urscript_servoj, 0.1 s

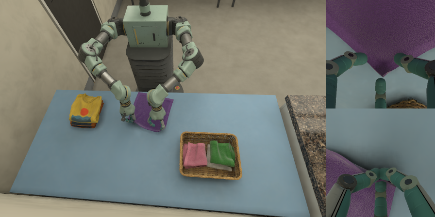R joints 107 11 -128 78 -95 63 -15, 621 -69 842, 24 1 -97, -48 -87 -12, 0, tips 0 -7 147, 5 1 147, -9 6 148. L joints 103 17 -120 75 -103 71 -166, 642 116 844, 24 1 -97, -90 38 -22, 47, tips 0 31 146, 27 -16 146, -27 -16 147. Torso joints 280. Base. Camera 1082 250 1835, -49 -10 -87, -9 99 -7
servoj([1.8678, 0.1882, -2.2297, 1.3650, -1.6516, 1.1043, -0.2668]) # right
rq_move(255) # right
set_thumb([0.000, -0.007, 0.147]) # right
set_index([0.005, 0.001, 0.147]) # right
set_middle([-0.009, 0.006, 0.148]) # right
servoj([1.7901, 0.3032, -2.0896, 1.3127, -1.8050, 1.2435, -2.8898]) # left
rq_move(171) # left
set_thumb([0.000, 0.031, 0.146]) # left
set_index([0.027, -0.016, 0.146]) # left
set_middle([-0.027, -0.016, 0.147]) # left
set_torso([0.280])
set_base([0.000, 0.000, 0.0000])

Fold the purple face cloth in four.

rq_move(161) # right
set_thumb([0.000, 0.026, 0.122]) # right
set_index([-0.034, -0.020, 0.106]) # right
set_middle([0.033, -0.019, 0.106]) # right
servoj([1.8008, 0.3191, -2.0879, 1.2839, -1.7854, 1.2562, -2.9462]) # left
rq_move(172) # left
set_middle([-0.028, -0.016, 0.147]) # left
set_base([0.000, 0.000, 0.0001])
